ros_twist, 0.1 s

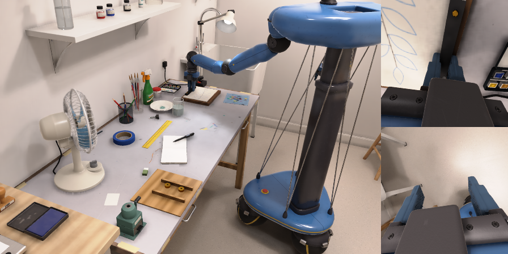R 364 -410 861, 36 -24 -90, -80 -57 -16, 80. L 656 436 798, 0 0 -100, 72 70 0, 17. Base. Camera -1271 1244 1660, 81 -34 -48, -38 -93 2

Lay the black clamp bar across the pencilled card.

right_twist: {linear: {x: 0.000, y: 0.000, z: 0.000}, angular: {x: 0.00, y: 0.00, z: 0.00}}
right_gripper: {position: 0.080}
left_twist: {linear: {x: 0.000, y: 0.000, z: 0.000}, angular: {x: 0.00, y: 0.00, z: 0.00}}
left_gripper: {position: 0.030}
cmd_vel: {linear: {x: 0.000, y: 0.000}, angular: {z: 0.00}}
